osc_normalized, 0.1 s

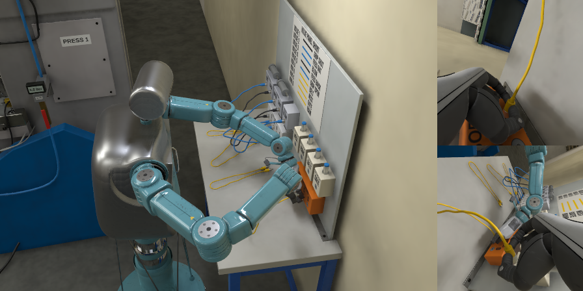R 526 -247 245, 41 0 -91, 0 100 0, 3, tips 18 34 106, 19 58 107, 6 46 62. L 620 -83 64, 43 -5 -90, 10 99 0, 1, tips 21 -35 105, 19 -57 107, 7 -45 63. Base. Camera 159 -1216 1245, 10 79 -61, 99 -14 -2

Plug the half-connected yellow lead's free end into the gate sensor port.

[0.000, 0.000, 0.000, 0.000, 0.000, 0.000, 1.00, 0.000, 0.000, 0.000, 0.000, 0.000, 0.000, 0.000, 0.000, 0.000, -0.005, 0.000, 0.001, 0.000, 0.000, 0.000, 1.00, 0.000, 0.000, 0.000, 0.000, 0.000, 0.000, 0.000, 0.000, 0.000, 0.000, 0.000, 0.000]
